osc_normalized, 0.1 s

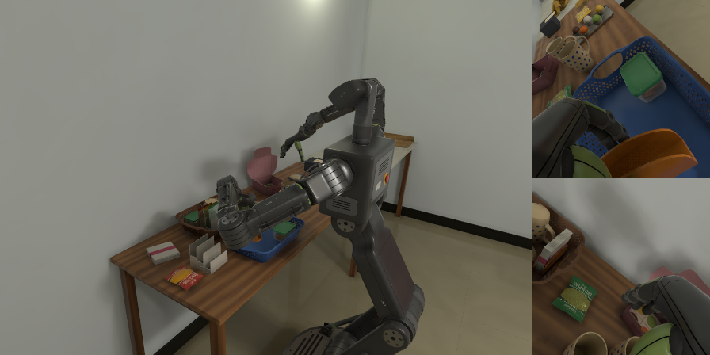R 433 -269 315, 0 0 -100, 100 0 0, 96, tips 15 -12 123, 21 106 124, 4 106 125, -13 107 122, -28 104 102. L 401 144 148, 0 1 -100, 2 100 1, 29, tips 15 -24 124, 24 -68 125, 7 -69 125, -10 -43 56, -22 -42 51. Base. Camera -334 1153 830, 51 -78 -36, -84 -55 2

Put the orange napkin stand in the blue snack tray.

[0.000, 0.000, 0.000, 0.000, 0.000, 0.000, -1.00, 0.000, 0.000, 0.000, 0.000, 0.000, 0.000, 0.000, 0.000, 0.000, 0.000, 0.000, 0.000, 0.000, 0.000, 0.000, 0.004, -0.002, -0.076, 0.000, 0.000, 0.000, 0.70, 0.000, 0.000, 0.000, 0.000, 0.000, 0.000, 0.000, 0.000, 0.000, 0.000, 0.000, 0.000, 0.000, 0.000, 0.000, 0.000, 0.000, 0.000]
